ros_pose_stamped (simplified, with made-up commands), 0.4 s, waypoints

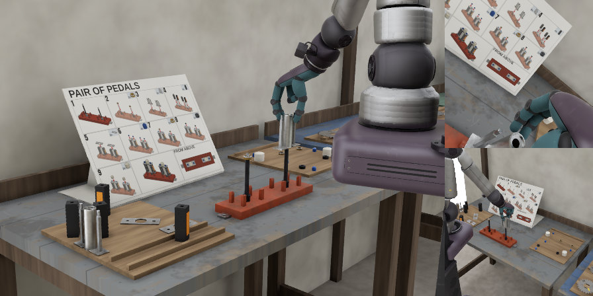R 340 -223 1000, 0 -1 -100, 95 -32 1, 28, tips 15 26 125, 24 70 125, 7 68 126, -10 43 56, -22 41 51. Base. Camera -82 1117 1261, 40 -89 -24, -91 -41 1
pose: {position: {x: 0.3404, y: -0.2225, z: 0.9999}, orientation: {x: 0.811, y: 0.585, z: -0.001, w: 0.005}}
gripper: {position: 0.0281}
thumb: {thumb_x: 0.0149, thumb_y: 0.0260, thumb_z: 0.1245}
index: {index_x: 0.0236, index_y: 0.0700, index_z: 0.1250}
middle: {middle_x: 0.0066, middle_y: 0.0683, middle_z: 0.1256}
ring: {ring_x: -0.0100, ring_y: 0.0427, ring_z: 0.0563}
little: {little_x: -0.0219, little_y: 0.0413, little_z: 0.0514}
base: {forward: 0.0000, left: 0.0000, turn_left: 0.000}

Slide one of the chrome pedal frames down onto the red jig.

pose: {position: {x: 0.3400, y: -0.2223, z: 1.0231}, orientation: {x: 0.811, y: 0.585, z: -0.001, w: 0.005}}
gripper: {position: 0.0317}
thumb: {thumb_x: 0.0150, thumb_y: 0.0233, thumb_z: 0.1246}
index: {index_x: 0.0236, index_y: 0.0696, index_z: 0.1249}
middle: {middle_x: 0.0066, middle_y: 0.0707, middle_z: 0.1256}
ring: {ring_x: -0.0099, ring_y: 0.0405, ring_z: 0.0654}
little: {little_x: -0.0212, little_y: 0.0391, little_z: 0.0582}
base: {forward: 0.0000, left: -0.0001, turn_left: 0.000}
